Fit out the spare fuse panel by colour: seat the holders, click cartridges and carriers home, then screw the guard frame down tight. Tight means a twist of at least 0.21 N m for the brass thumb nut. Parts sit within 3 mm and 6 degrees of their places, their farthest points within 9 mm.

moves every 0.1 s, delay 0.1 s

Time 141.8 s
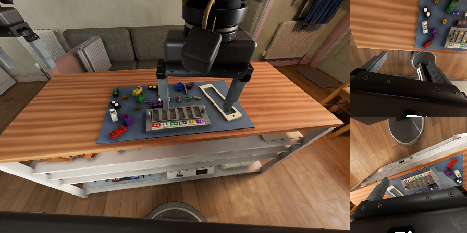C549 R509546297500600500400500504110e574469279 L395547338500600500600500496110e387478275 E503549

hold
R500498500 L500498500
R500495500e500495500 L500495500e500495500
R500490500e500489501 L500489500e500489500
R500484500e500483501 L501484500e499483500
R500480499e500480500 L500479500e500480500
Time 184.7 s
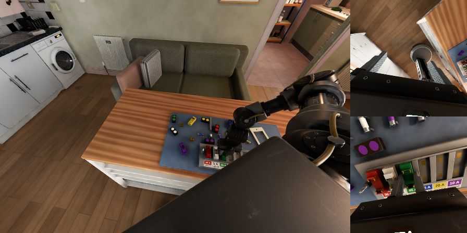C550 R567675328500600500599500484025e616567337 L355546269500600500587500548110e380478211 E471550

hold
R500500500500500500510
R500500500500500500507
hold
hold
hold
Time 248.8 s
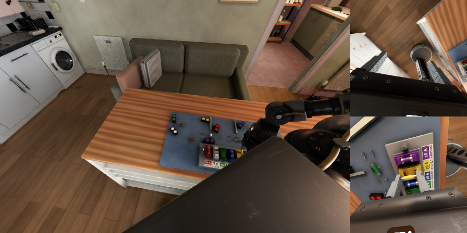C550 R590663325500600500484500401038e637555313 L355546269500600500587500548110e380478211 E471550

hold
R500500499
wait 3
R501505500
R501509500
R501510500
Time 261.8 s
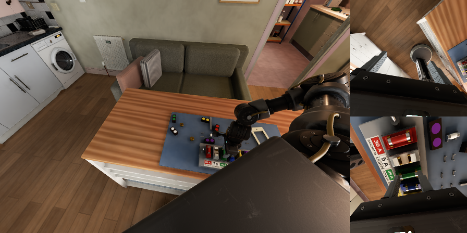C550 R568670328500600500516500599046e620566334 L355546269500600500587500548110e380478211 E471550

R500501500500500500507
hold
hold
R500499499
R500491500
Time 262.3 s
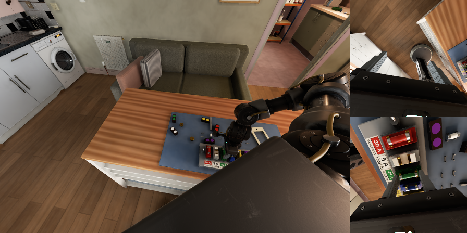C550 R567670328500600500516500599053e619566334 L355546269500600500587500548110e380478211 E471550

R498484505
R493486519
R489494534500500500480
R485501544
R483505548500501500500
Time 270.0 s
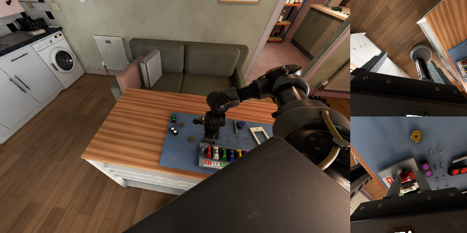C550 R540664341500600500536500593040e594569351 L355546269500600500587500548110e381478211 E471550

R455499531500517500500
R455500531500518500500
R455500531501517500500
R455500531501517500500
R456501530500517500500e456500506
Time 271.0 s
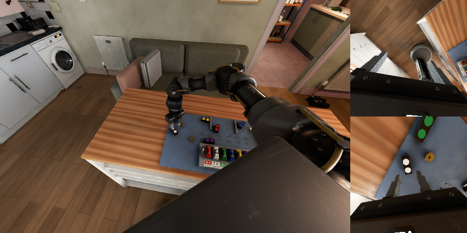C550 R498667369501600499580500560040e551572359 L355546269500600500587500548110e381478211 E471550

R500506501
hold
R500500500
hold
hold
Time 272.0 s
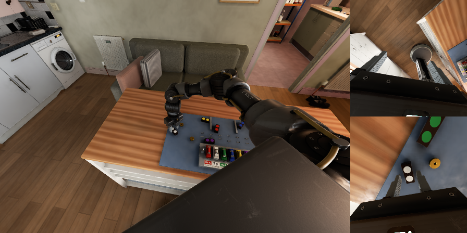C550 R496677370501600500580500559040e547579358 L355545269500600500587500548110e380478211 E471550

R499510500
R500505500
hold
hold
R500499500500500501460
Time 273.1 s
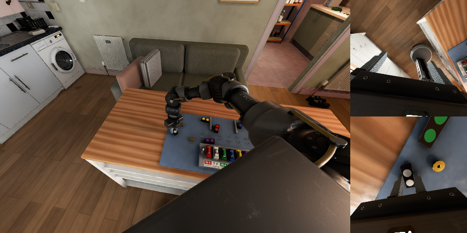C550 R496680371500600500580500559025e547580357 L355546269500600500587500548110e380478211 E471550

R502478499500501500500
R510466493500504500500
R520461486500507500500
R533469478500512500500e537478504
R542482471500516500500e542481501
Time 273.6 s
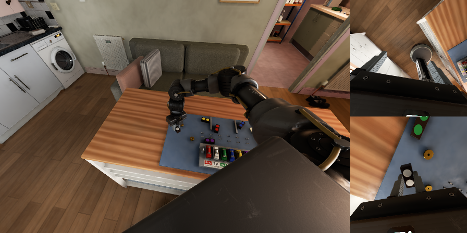C550 R504665366499600501586500551025e559572359 L355546269500600500587500548110e381478211 E471550

R548492467499518499500e547491496
R549495466499519500500e548497492
R548496467499519500500
R548497467499518500500
R548496467499518499500
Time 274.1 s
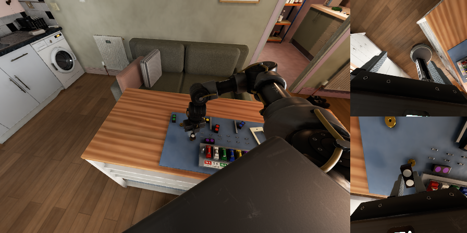C550 R528662349499600501598501521025e584569355 L355546269500600500587500548110e380478211 E471550

R548496467499518499500
R547496468500518500500
R544496470500518500500
R539499473499515500500
R531502478499512500500
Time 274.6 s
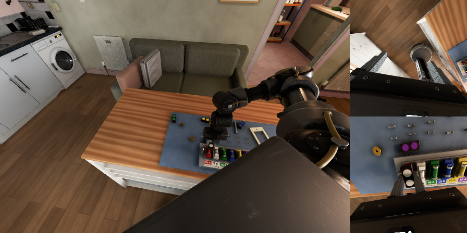C550 R549660335500600501600500492025e602568347 L355546269500600500587500548110e380478211 E471550

R520505486500507500500
R510506493
R504505498
hold
hold
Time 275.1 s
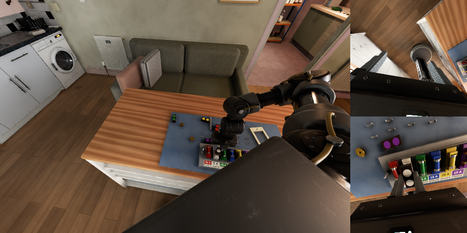C550 R557662330500600500599500484025e612568340 L355546269500600500587500548110e380478211 E471550

hold
R500505500
R500510500e495502502
R500512500
R499510501
R500509500
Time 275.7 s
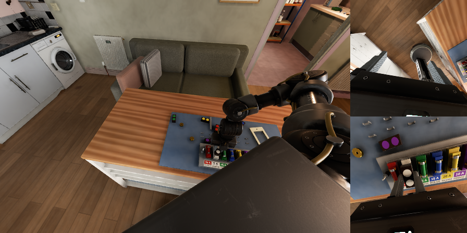C550 R557666330500600500599500484025e611569341 L355546269500600500587500548110e380478211 E471550

R500508500
R500509500
R500511500
R500512500
R501513500
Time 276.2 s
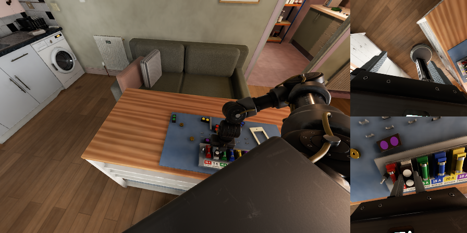C550 R557669330500600501599500484025e610570341 L355546269500600500587500548110e380478212 E471550

R501511500
hold
hold
hold
R501506500
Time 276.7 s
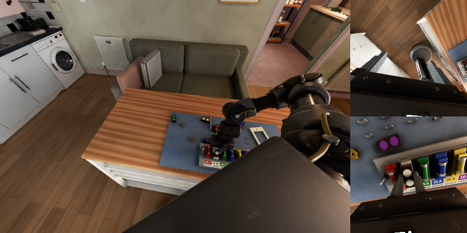C550 R557670331500600501599500484025e611571341 L355546269500600500587500548110e381478212 E471550

R501502500499500500510
R501502500499500500507
hold
hold
hold
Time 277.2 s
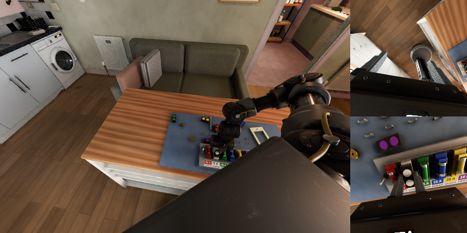C550 R557670330500600500599501484025e610571341 L355546269500600500587500548110e381478211 E471550

hold
hold
R500500500
R499497499
R499489499
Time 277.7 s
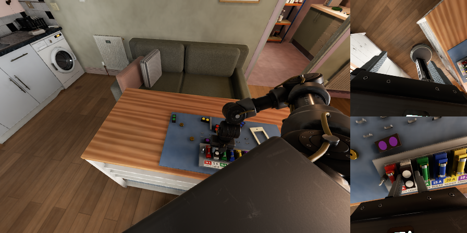C550 R557670330500600500599500484032e610571340 L355545269500600500587500548110e380478211 E471550

R499479501
R495466506
R490460512500499499508
R479471524500498499500
R469488535
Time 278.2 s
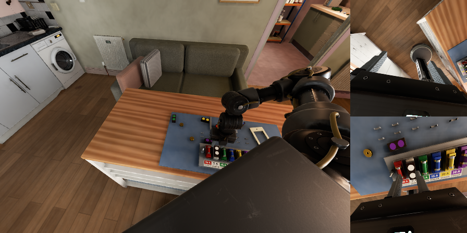C550 R552655335500600500599500485040e608564344 L355545269500600500587500548110e380478211 E471550

R463501541500498500500e463498523
R462506542500498500500
R463508543500498500500
R463509542500498500500
R463509542501498500500
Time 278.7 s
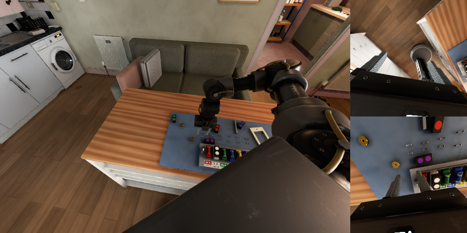C550 R536657354500600499599500488040e593565352 L355546269500600500587500548110e380478211 E471550

R463509541501498500500
R463509542
R463509542501498500500
R463509542501498501500
R463509542501498501500e450502506
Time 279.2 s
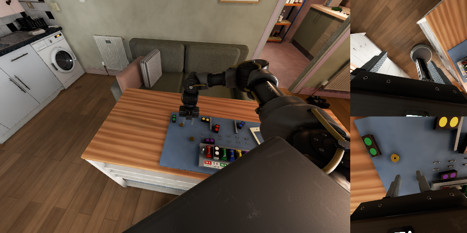C550 R516662375501600499600499491040e571568359 L355546269500600500587500548110e380478211 E471550

R464509541
R465508540501498500500
R471510533
R477511526
R487511516501499500500
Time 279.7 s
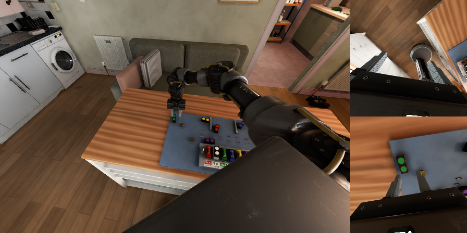C550 R499667394500600499600500494040e543570359 L355546269500600500587500548110e381478211 E471550

R494509509
hold
R500502501
hold
hold
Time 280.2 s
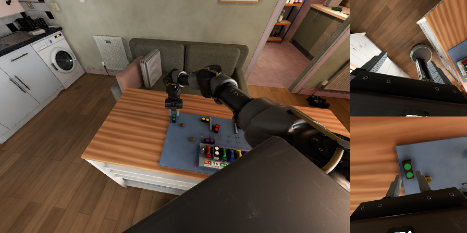C550 R496670398500600500600500495040e533573357 L355546269500600500587500548110e380478211 E471550

hold
R500508500
R500517500
R500522499
R500521500
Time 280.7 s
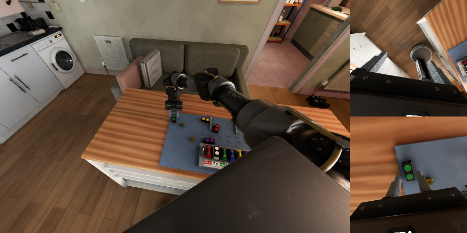C550 R496675398500600500600500495040e530577355 L355546269500600500587500548110e380478211 E471550

R500516500
R500511501
hold
hold
R501499500
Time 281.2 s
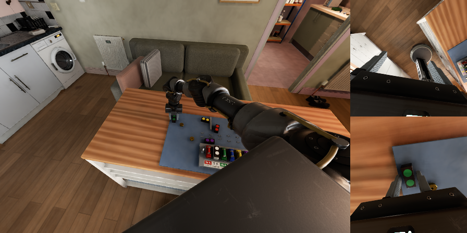C550 R496680398500600500600500495040e527581353 L355546269500600500587500548110e380478211 E471550

R501500500500500500460
hold
hold
hold
hold
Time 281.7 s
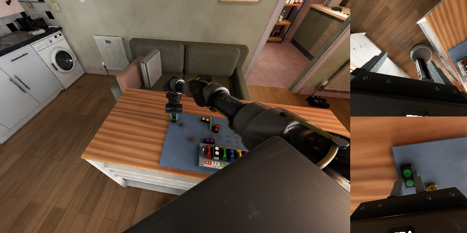C550 R496680398500600500600500495025e527581353 L355546269500600500587500548110e380478211 E471550

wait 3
R500490499
R502481497
R511474489500501500500
R522475479
R531479471499501500500
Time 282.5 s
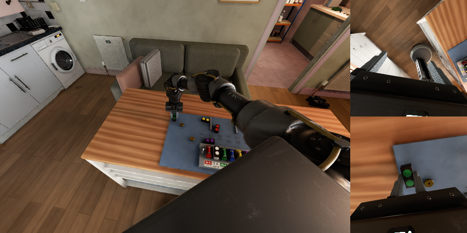C550 R499673395500600501600500494025e542574358 L355546269500600500587500548110e381478211 E471550

R536487465499501500500
R539492462499502500500
R538493461499502500500e553493497
R538493461499502500500
R538492461
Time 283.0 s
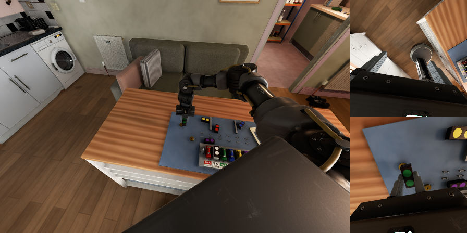C550 R515667379500600501600500492025e566571359 L355546269500600500587500548110e380478211 E471550

R539493461499502500500
R539493461
R538493462499502500500
R537492463
R537492463500502500500
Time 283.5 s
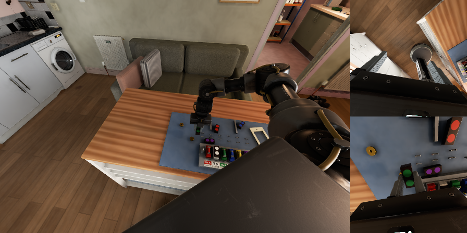C550 R535663360500600500599500489025e589569353 L355546269500600500587500548110e380478211 E471550

R538493462
R538493462499502499500e535491480
R537493463499502499500
R536493465
R534496466500501500500
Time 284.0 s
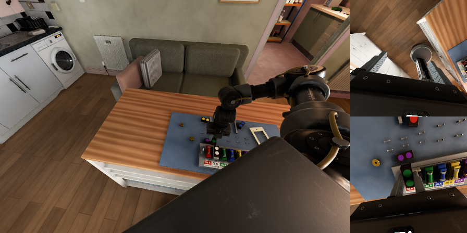C550 R554659341500600500599500486025e609565343 L355546269500600500587500548110e380478211 E471550

R528502472500501500500
R521509479
R512511489499501500500
R505510496
R501506500
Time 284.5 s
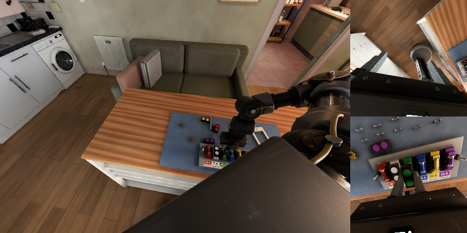C550 R567661328500600500599500484025e621564332 L355546269500600500587500548110e380478211 E471550

hold
hold
hold
hold
R500506500
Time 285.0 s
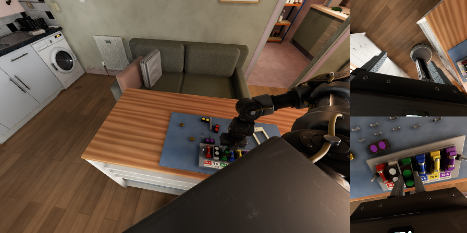C550 R568662328500600500599500484025e621564332 L355546269500600500587500548110e380478211 E471550

R500511500
R500513500
R499511500
R499509500
R500508500
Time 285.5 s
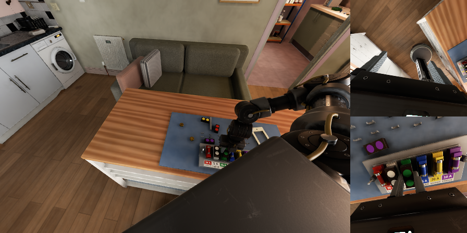C550 R567668328500600500599500484025e620567333 L355546269500600500587500548110e380478211 E471550

R500509499
R500511499
R501512499
R501513499
R501513499
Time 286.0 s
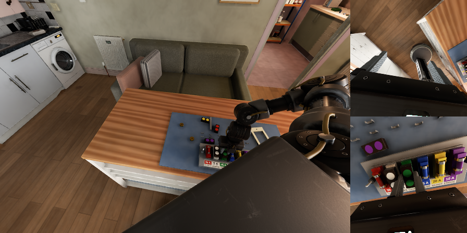C550 R568670329500600500599500484025e620568334 L355546269500600500587500548110e380478212 E471550

hold
hold
R501505499
R501502499500500500510
R501501499500500500507
hold
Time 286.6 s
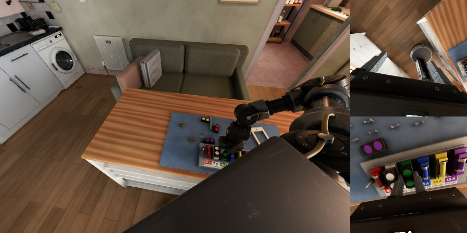C550 R568670328500600501599500484025e620568333 L355546269500600500587500548110e380478211 E471550

hold
R499497500
R499489500
R501479502
R509470510500502500500
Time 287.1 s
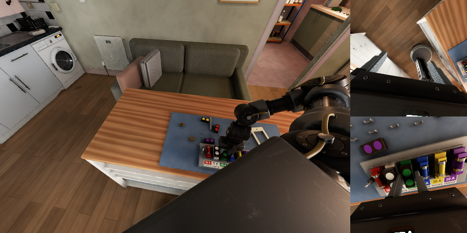C550 R567669328500600500599500484032e620567333 L355546269500600500587500548110e380478211 E471550

R517468520499505500508
R526479531499510500500
R532495538500513500500
R536506542500514500500
R537509544500514500500
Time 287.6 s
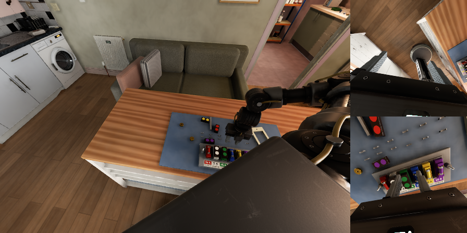C550 R577658340500600500596500472040e628559326 L355546269500600500587500548110e380478211 E471550

R537509545500515500500
R535509544501515500500
R535509543501514499500
R536509542501514499500
R536509542500514500500e489504514
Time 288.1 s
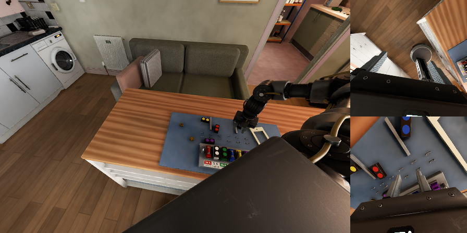C550 R595662362500600500586500448040e629559324 L355546269500600500587500548110e380478211 E471550

R534509541500514500500
R528509536501512499500
R522511527501510499500
R514510517
R508509508
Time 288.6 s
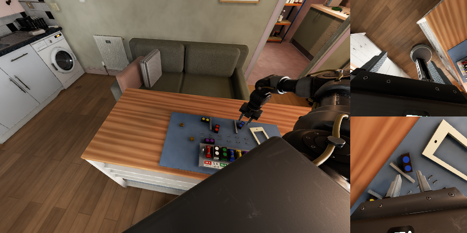C550 R611667381500600500572500430040e622562332 L355546269500600500587500548110e380478211 E471550

R503505502
hold
hold
R500506500
R500511500
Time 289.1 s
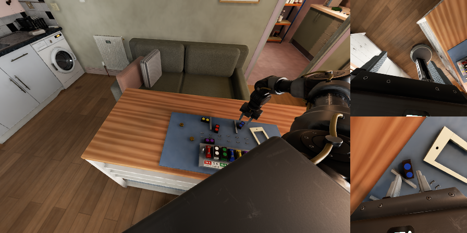C550 R613670383500600500571500430040e620564334 L355546269500600500587500548110e380478211 E471550

R500517500
R500519500
R500517500
R501513500
R500509500
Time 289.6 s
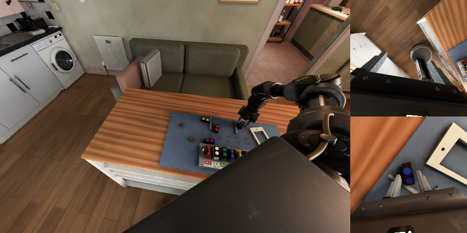C550 R613679383500600500571500430040e616569336 L355546269500600500587500548110e380478211 E471550

R500506500
hold
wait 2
R500500500500500500460
hold
hold
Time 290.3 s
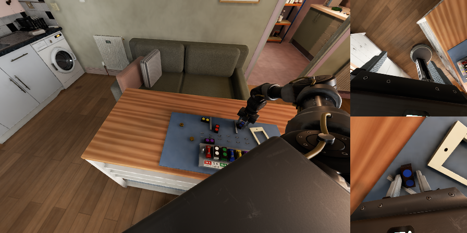C550 R613680384500600500571500430038e616570336 L355546269500600500587500548110e380478211 E471550

hold
hold
hold
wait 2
R500490499
R498480497
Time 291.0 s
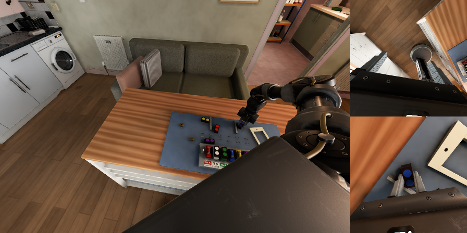C550 R613680383500600500571500430025e616570336 L355546269500600500587500548110e380478211 E471550

R494470489500498500500
R487468479500496500500
R480474468500491500500
R475484460499487500500
R472491455499485500500
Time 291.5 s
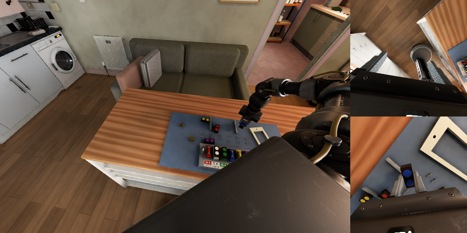C550 R606666372501600501579500438025e627560327 L355546269500600500587500548110e380478211 E471550

R471493455499485501500
R471494455499485501500
R472493454499485500500
R472493454500485500500
R472493454500485501500
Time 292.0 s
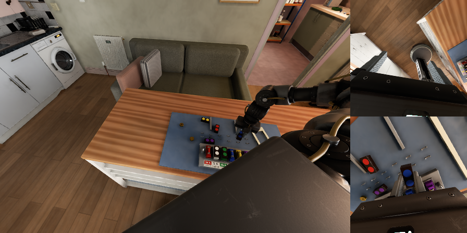C550 R593663350501600500591500459025e631557321 L355546269500600500587500548110e380478211 E471550

R472494456499486501500
R474495459499487500500
R478498465499489500500
R482501472500491500500
R489504483500495500500
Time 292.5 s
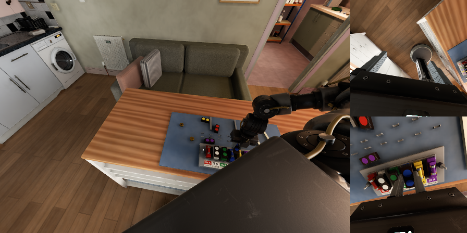C550 R580661330500600500598500481025e632558321 L355546269500600500587500548110e380478211 E471550

R495506491
R498505496
hold
hold
hold
R500505501
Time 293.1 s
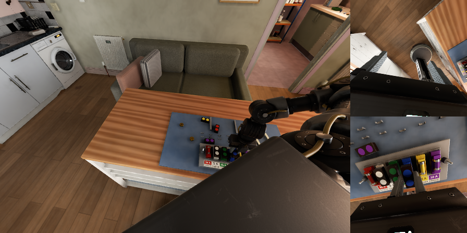C550 R578663326500600500599500484025e630560323 L355546269500600500587500548110e380478211 E471550

R501510501
R501512500
R500510500
R499509500e496502505
R500509500e496501505
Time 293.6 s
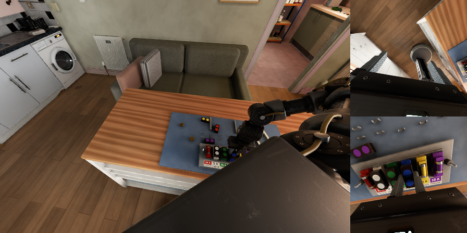C550 R578667326500600500599500483025e629562324 L355546269500600500587500548110e380478211 E471550

R500509500
R500511500
R500512500
R500513500
R500512500499499501500
